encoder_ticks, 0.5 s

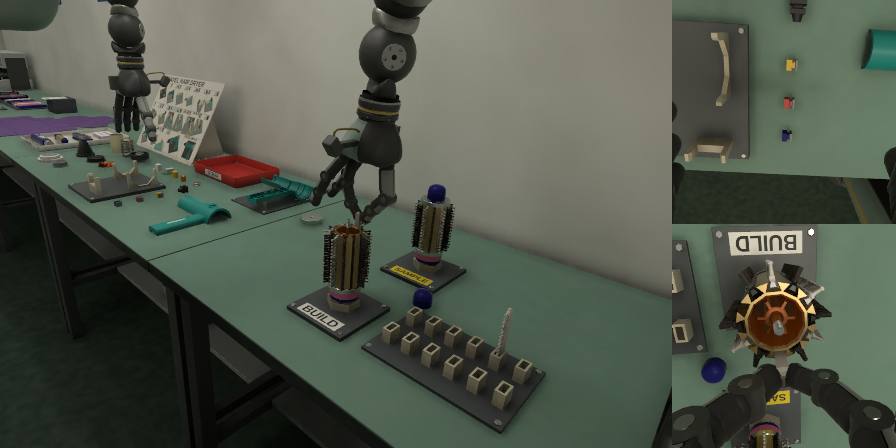R joints 93 57 -117 112 -62 -4 49, 448 -278 163, -1 11 -99, -6 99 11, 0, tips 0 -10 145, 23 78 145, 0 7 147, -23 84 143. L joints -46 120 9 115 -45 3 -139, 402 437 182, 0 0 -100, 0 -100 0, 126, tips 0 76 145, 23 -74 147, 0 -74 147, -23 -74 147. Torso joints 825. Base. Camera -48 -697 404, 67 64 -38, 70 -71 4
3104,2696,721,3326,1343,2005,2610,0,0,-10,145,23,78,145,0,7,147,-23,84,143,1522,3413,2152,3359,1537,2081,470,126,0,76,145,23,-74,147,0,-74,147,-23,-74,147,825,0,0,2048

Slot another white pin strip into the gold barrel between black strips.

3095,2694,720,3323,1351,1998,2606,0,0,-7,144,23,78,145,0,2,145,-23,86,142,1522,3413,2152,3358,1537,2081,470,126,0,76,145,23,-74,147,0,-74,147,-23,-74,147,825,0,0,2048
